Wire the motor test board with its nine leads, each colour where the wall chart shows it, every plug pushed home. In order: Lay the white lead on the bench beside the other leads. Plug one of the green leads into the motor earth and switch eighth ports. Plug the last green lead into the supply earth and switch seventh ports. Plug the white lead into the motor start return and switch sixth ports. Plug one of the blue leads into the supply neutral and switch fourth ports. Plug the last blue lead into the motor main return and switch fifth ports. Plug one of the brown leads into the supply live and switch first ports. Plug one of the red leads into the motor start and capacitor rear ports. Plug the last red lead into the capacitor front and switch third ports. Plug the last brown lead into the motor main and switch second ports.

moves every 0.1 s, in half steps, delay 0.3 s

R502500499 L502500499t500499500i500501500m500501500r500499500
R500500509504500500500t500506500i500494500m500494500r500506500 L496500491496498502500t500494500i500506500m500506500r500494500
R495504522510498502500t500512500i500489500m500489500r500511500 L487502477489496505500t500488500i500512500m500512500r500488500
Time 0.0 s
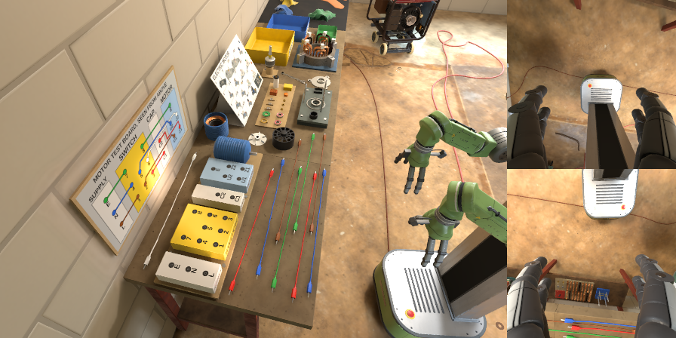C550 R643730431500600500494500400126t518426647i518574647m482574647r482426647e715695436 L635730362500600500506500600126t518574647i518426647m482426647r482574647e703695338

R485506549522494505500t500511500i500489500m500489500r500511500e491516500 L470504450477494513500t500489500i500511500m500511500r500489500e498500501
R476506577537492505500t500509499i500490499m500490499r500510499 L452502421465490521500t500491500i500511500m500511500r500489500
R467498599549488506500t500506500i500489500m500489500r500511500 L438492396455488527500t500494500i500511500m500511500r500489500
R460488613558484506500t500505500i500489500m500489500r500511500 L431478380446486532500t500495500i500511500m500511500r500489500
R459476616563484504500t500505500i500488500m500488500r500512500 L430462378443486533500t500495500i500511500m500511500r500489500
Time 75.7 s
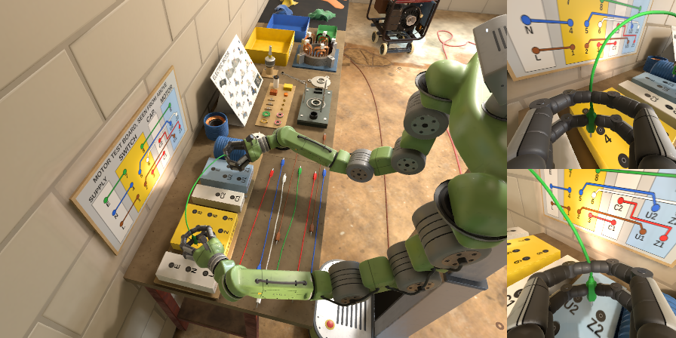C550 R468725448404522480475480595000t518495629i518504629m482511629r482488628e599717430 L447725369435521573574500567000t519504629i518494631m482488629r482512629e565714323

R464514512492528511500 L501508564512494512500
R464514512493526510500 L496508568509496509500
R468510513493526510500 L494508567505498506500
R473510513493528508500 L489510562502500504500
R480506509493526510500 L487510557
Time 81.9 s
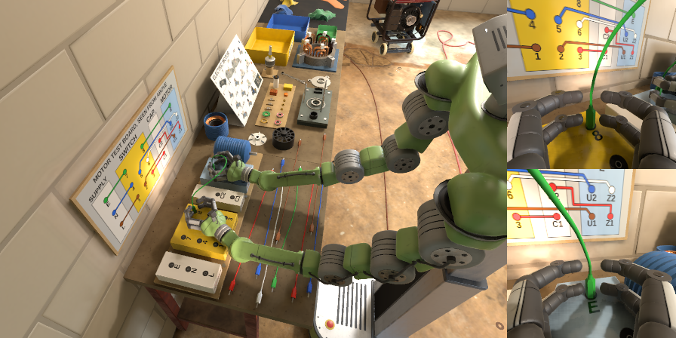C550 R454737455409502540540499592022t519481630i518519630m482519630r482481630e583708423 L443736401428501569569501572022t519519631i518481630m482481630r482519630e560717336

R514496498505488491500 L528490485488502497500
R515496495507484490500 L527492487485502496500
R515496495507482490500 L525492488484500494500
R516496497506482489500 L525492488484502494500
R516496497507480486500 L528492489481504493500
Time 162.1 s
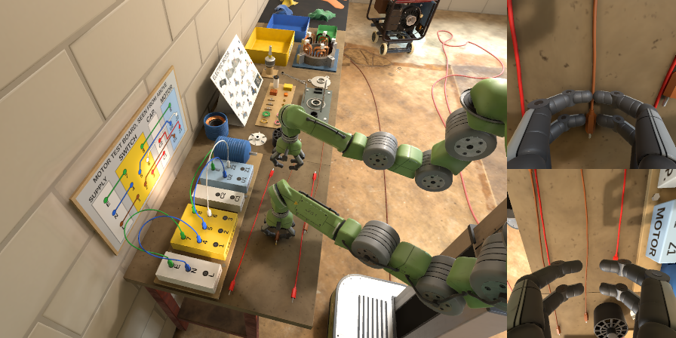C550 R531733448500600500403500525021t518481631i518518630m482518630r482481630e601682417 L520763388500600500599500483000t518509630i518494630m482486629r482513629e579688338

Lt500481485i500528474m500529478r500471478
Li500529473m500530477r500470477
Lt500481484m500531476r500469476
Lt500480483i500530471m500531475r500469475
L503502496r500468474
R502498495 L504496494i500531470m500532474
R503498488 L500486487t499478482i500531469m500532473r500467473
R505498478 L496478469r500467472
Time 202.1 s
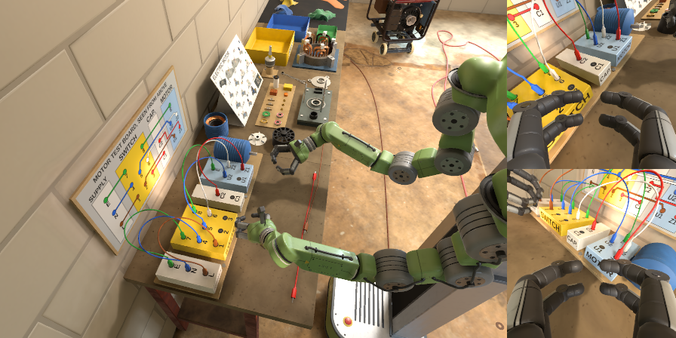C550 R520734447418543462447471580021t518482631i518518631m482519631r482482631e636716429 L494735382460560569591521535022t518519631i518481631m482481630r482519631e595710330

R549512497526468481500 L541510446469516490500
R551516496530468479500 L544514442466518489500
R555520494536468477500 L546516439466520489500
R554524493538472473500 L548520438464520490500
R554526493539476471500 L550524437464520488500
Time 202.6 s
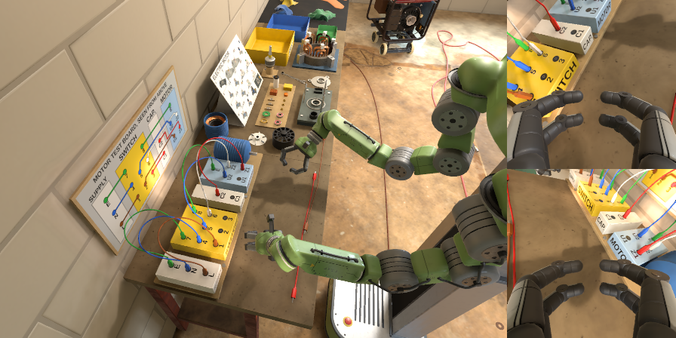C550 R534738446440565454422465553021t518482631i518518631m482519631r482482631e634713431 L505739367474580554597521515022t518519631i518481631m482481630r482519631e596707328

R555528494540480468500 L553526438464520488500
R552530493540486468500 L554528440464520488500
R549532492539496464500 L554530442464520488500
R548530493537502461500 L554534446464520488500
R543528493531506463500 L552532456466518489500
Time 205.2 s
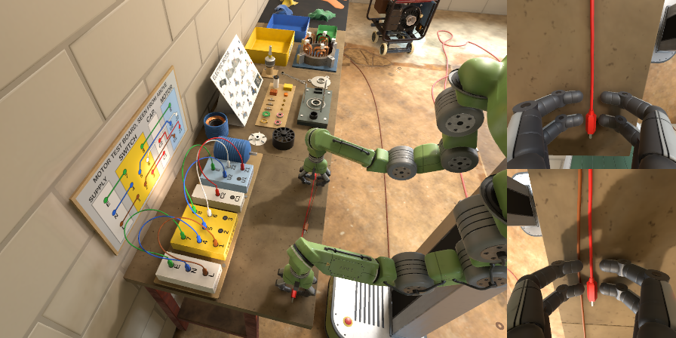C550 R562762449507600498404507525020t518482630i518518630m482519630r482482630e630709427 L532763337499600500597501474021t518518630i518481630m482481630r482518630e608712328

hold
Rt500504500i500495500m500495500r500505500 Lt500497500i500505500m500505500r500496500
Ri500495500m500495500r500505500 Lt500497500i500504500m500502500r500498500
Rt500503500i500495500m500498500 Li500504500m500499500r500501500
Rt500503501i500495500m500501500r500499500 Lt500497500i500504500
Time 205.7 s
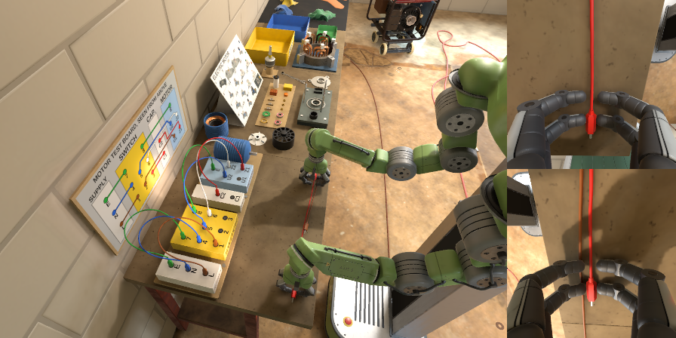C550 R562762449507600498404507525012t518485630i518513630m482514631r482485630e630709427 L532763337499600500597501474012t518514630i518486630m482485630r482514630e607712328

Rt500504501i500495500 Lt500497500i500504500
Ri500495500 Lt500497501i500504501
Rt500499500i500495500 Lt500497501i500504501
Ri500495500 Lt500497500i500505500
Rt500504498i500493496m500493497r500506498 Lt500496500i500505500
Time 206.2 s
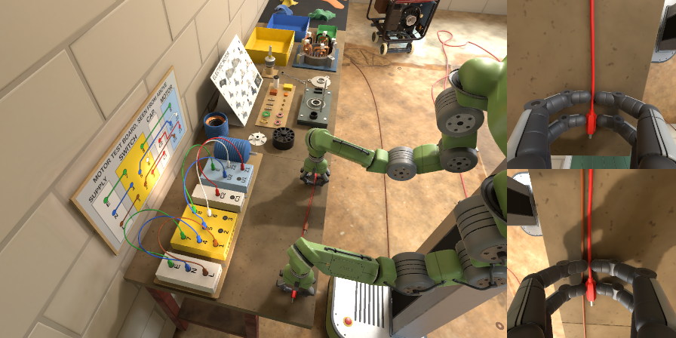C550 R562762449507600498404507525001t518489630i518506631m482514631r482485630e630709427 L532763337499600500597501474002t518510630i518492630m482485630r482515630e607712328

Rt500506497i500492494m500490495r500509496 Li500506499
Rm500492496 Lt500496497i500508495m500507497r500493497
Rt500506498m500492496 Lt500486489i500522482m500522486r500478486
Rt500503499i500496497m500496498r500504498 Lt500480482i500530472m500529477r500471477
Rr500504499 Lt500483487i500526478m500525483r500476483
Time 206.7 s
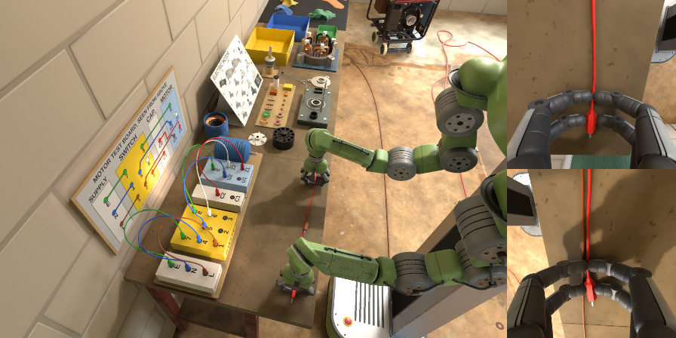C550 R562762449507600498404507525000t518488629i518503630m482511630r482486629e630709427 L532762337499600500597501474000t518508631i518493631m482486630r482514630e607712328

Li500525480r500477485
Li500524480r500476484
Lt501484488i500525479m500525483
Lt501483487i500526478r500475482
Li500526477m500526482r500474482
Lt500482486i500527476m500527481r500473481
Lt500482485m500527480
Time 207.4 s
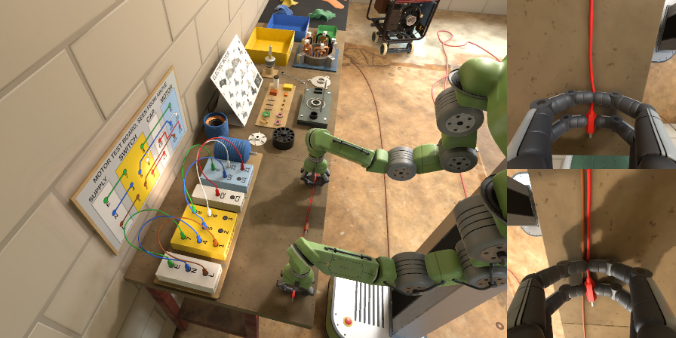C550 R562762449507600498404507525000t518488629i518503630m482511630r482485630e630709427 L532762337499600500597501474000t519506629i518496629m482488628r482512628e607712328

Lt500481485i500528475m500528480r500472480
Lt500481484i500529474m500528479r500472479
Lt499480484m500529478r500471478
Li500529473m500529477
Lt500480483i500530472m500530477r500470477
Lt501480483m500530476r500470476
Lt501479482i500531470m500531475r500469475
R497498499 L498498501t500479482
R491490500 L495490503i500532469m500532474r500468474
R479474503497502504500r500505498 L481474507504500500500t499478481m500532473r500468473
R465460505494504505500t500504499r500505498 L469460510509498500500t499477480i500533467m500532471r500467471
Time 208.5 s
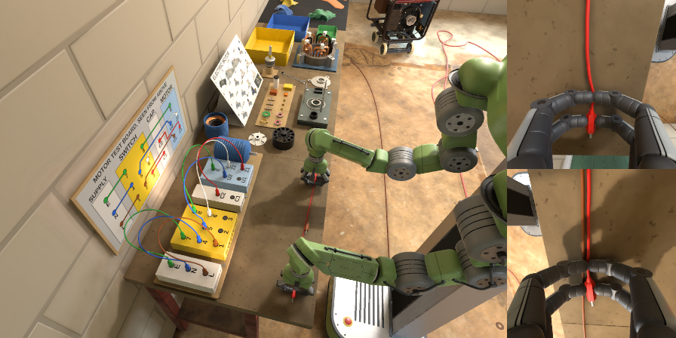C550 R561762449507600498404508525000t518489630i518503630m482511629r482485630e630709427 L531762337500600500597500474000t519506629i518496629m482488629r482512629e607711328

R451448508483510510500i500494496m500495498r500506498 L458450513519492498500m500533471
R439442511471516514500t500505498i500493495r500507497e449470533 L446442516531484496500
R429438513463520515500i500492495m500493497r500508497 L438440518542478496500
R423438514457524518500t500506497i500491494m500492496r500508496 L431440519548476493500
R415438516453528517500i500490494m500491495r500509496 L424440522549474492500e422462475
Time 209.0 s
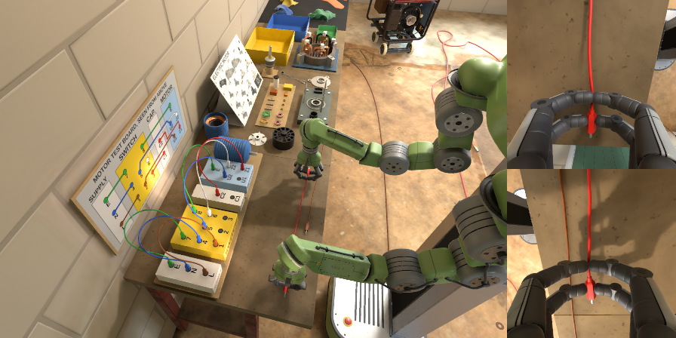C550 R550751450500599485405505532000t518490630i518504631m482511630r482486630e621703432 L521751341501599514598502480000t518506629i518496629m482488629r482512629e596705328

R406440515453532517500t500507497i500489493m500490495r500510495 L416438524549472491500e422462475
R406446511456534518500t500507496i500488492m500489494r500511494e470482530 L417444525548468493500e433470474
R410452506458534519500t500508496i500487492r500512494 L424450527547466496500t501477480
R425462500460532523500t500508495i500486491m500488493r500513493 L438462527547466500500
R437470492463534528500t500509495i500485490m500487492r500514493 L448470526546468503500
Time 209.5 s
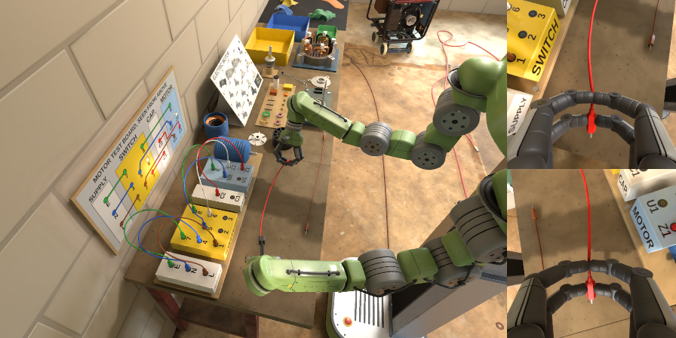C550 R524735453476583450416508554000t518490630i518504631m482511630r482486630e606693446 L500735349499583556600497506000t517506629i518496629m482488629r482512629e577693321

R449482486468532530500t500509494i500484489m500486492r500515492 L460478528544470508500i500533466
R456486481471530533500t500510494m500485491 L466482527542470514500r500466471
R460492477474526534500i500483488r500516491 L472490531539474517500t501476478i500534465
R464496470478522534500t500511493i500482487m500484490r500517490 L477494535536476521500
R464500461481520535500i500481486m500483489r500518489 L478498543534480522500t500476478m500534470
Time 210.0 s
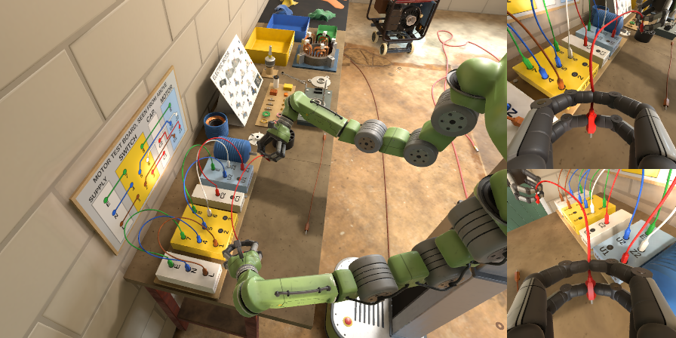C550 R506726451442553438432511573000t518490630i518504631m482511630r482487630e607698448 L484726357477553582594491532000t518506630i518496630m482488629r482512629e575697318

R465502454484518536500t500512492m500482489 L482500552532482522500
R465506444486516535500i500480485m500481488r500519488 L487506561529484524500r500466470
R463510435487514533500t500513491i500479484m500481487r500520487 L491510570526488523500
R458516429489510529500m500480487r500521487 L489514580523490520500
R453518423493508523500t500514491i500478483m500479486 L486518588517492517500
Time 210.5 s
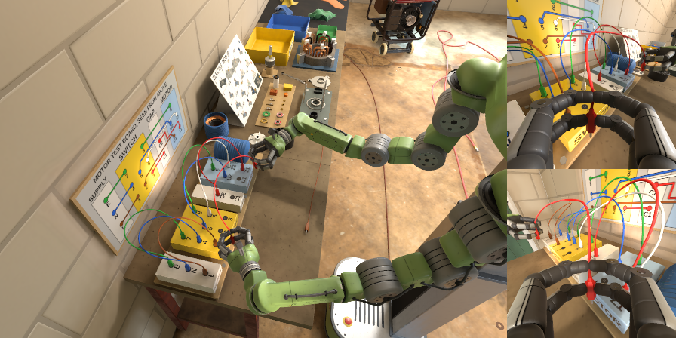C550 R494724441420520443443505582000t518491630i518504631m482510630r482487630e613708440 L477724370455520587589496546000t519506631i518496630m482488629r482512629e582707322

R447522423496506515500t500514490i500477482m500479485r500522486 L481524588512494512500
R444524427498504510500t500515489i500477481m500478484r500523485 L476524582506496508500
R453520442499502507500i500476480m500477484r500524484 L482518561
R467514462t500516489i500476480m500477483 L491512537501500502500
R486508480i500475479m500476483r500525483 L500506518
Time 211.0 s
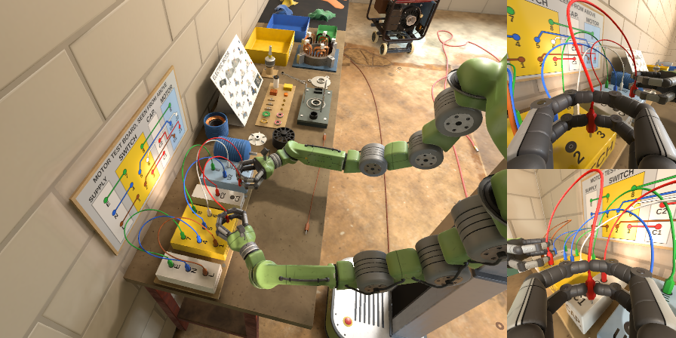C550 R479729422415501448448501585000t518491630i518503631m482510630r482486630e606712434 L471728392448500586586500552000t519506631i518496630m482488629r482512629e579710331

Rt501516488i500474478m500476482r500526482
R505500496m500475481
Rt500517487i500473476m500474480r500527480
hold
Rt500518486i500472475m500473479r500528479
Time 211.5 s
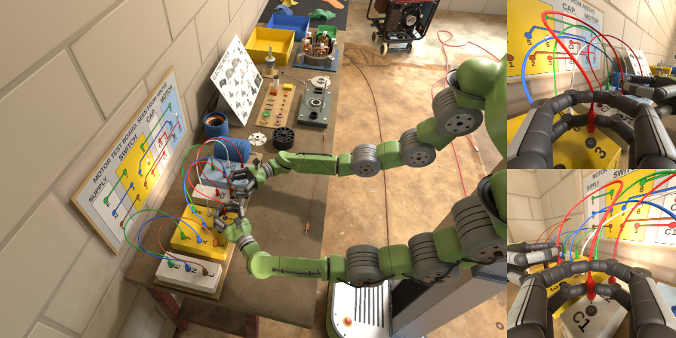C550 R474730417414500448448500586000t519492630i518504631m482510630r482486630e601710433 L470730397448500586586500552000t519506631i518496630m482488629r482512629e576709333

Rr500529479 L501500502
Rt500519486i500471474m500472478r500529478
Rt500519485i500471473m500472477r500530477
Ri500470472m500471476
Rt500520484i500469471m500470475r500531476
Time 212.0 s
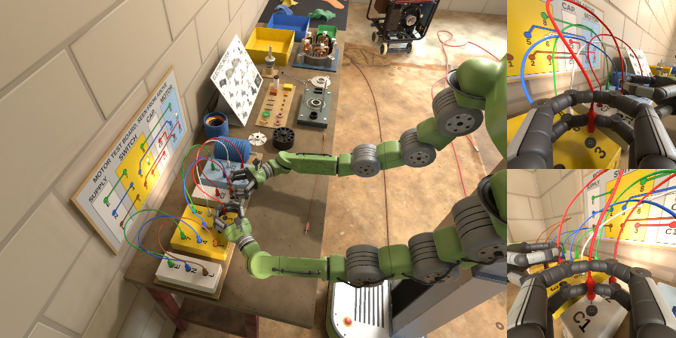C550 R474731417414500448448500586000t518492630i518504631m482510630r482486630e601710433 L470730397448500586586500552000t519506631i518496630m482488629r482512629e576709333

Ri500469470r500532475
Rt500521483i500468469m500470474r500532474
R503498501t500521482i500468468m500469473r500533473
R504498503502500499500r500533472 L504498498
R505500502501500497500t501522481i500467467m500468472r500534471 L503502496
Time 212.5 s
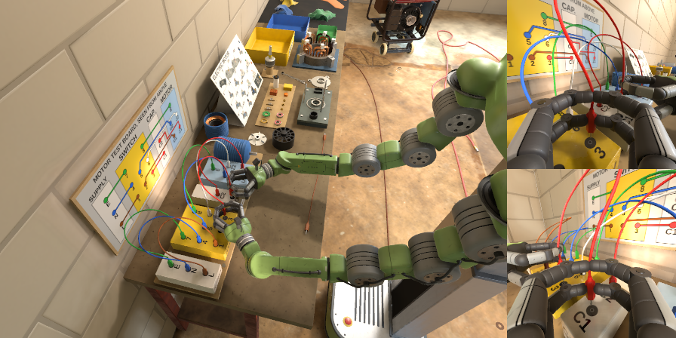C550 R474731417414500448448500586000t518492630i518504631m482510630r482486631e601710433 L470730397448500586586500552000t519506631i518496630m482488629r482512629e576709333

R505504502502500495500i500467466m500468471 L503506496
R504510503t500523480m500467470r500535470 L504510498
R503512501501500497500t499524480i500466465r500535469 L504514498
R502512499501500497500i500466464m500467469r500536468 L502516499
R502512499t500524479i500466463m500466468r500536467 L502512499
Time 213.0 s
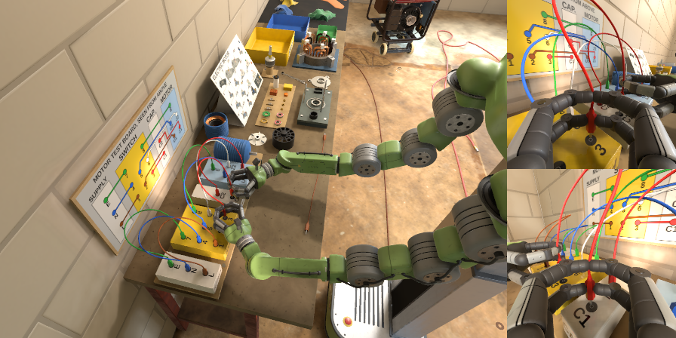C550 R475732417414503448448500586000t519491630i518503631m482510630r482486631e601710433 L470732397449500586586500551000t519506631i518496630m482488629r482512629e576709333

R504510498t500524478i500465462r500536466 L504510498
R504508498 L504512498497500499500
R502506499
hold
L502504499
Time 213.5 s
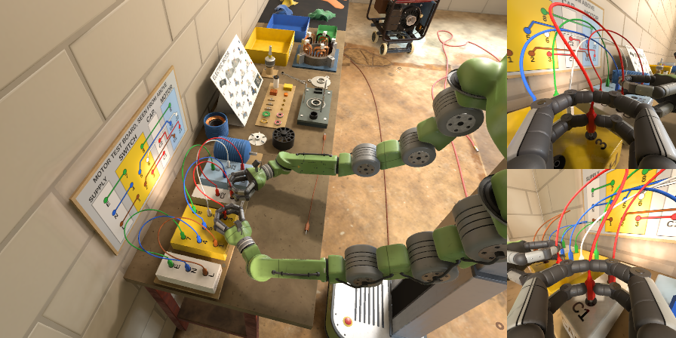C550 R475735417414504448448500586000t519492631i518504631m482510630r482486631e600710433 L470734397449500586586501551000t519506631i518496630m482489630r482512629e575709333

hold
hold
R504502500 L504506498
R504506500 L504508498
R504512500 L505514497
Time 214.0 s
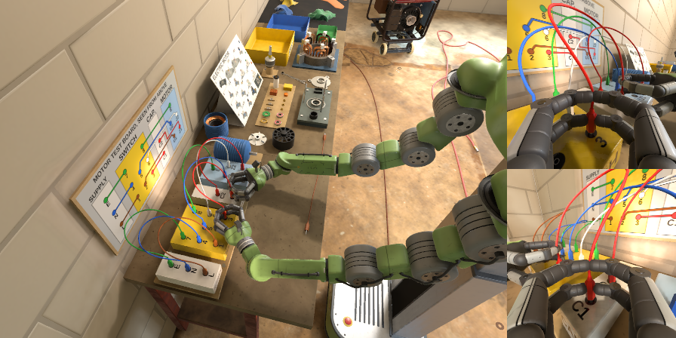C550 R474735417414504448448500586000t519492631i518504631m482510630r482486631e600710433 L470735397449500586586500551000t519506631i518496630m482489630r482512629e575710333

R506518499 L505522497
R509524500 L507530497
R509530500m500466467 L507536497e491494500
R509534500 L509542496e491494500
R509540500 L510540498m500534468r500466468e496502500
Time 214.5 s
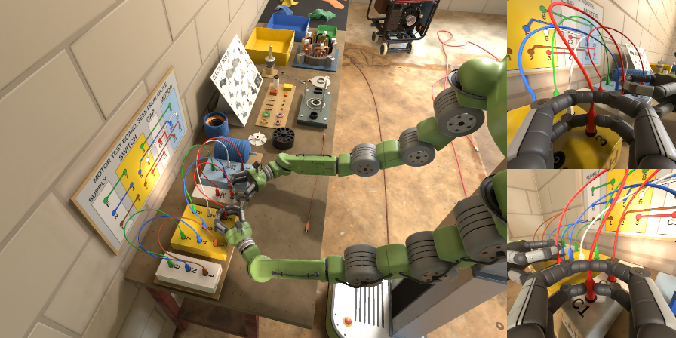C550 R475737418414503448448500586000t519492631i518504631m482510631r482487631e600710433 L470736396449499586586501551000t519506631i518496630m482489630r482512630e574709333

R509542500e503508501 L510542498e500510500
R509544500e503500501 L509544496
Re504500500 Lr500466468
hold
hold
